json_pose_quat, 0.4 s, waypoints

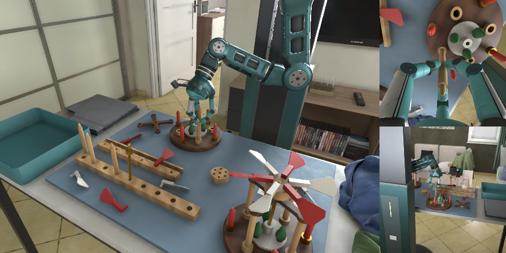R 207 -183 132, -1 -2 -100, -96 27 0, 8, tips 0 -13 151, 10 6 152, -10 6 151. Base. Camera 892 179 566, -74 -43 -52, -51 86 1
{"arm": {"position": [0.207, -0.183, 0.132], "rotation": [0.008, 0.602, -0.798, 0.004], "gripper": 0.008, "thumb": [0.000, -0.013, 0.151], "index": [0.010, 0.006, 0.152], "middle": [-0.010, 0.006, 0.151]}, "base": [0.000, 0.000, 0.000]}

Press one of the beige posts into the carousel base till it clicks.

{"arm": {"position": [0.207, -0.183, 0.127], "rotation": [0.008, 0.602, -0.798, 0.005], "gripper": 0.000, "thumb": [0.000, 0.002, 0.143], "index": [-0.010, -0.005, 0.138], "middle": [0.009, -0.006, 0.138]}}
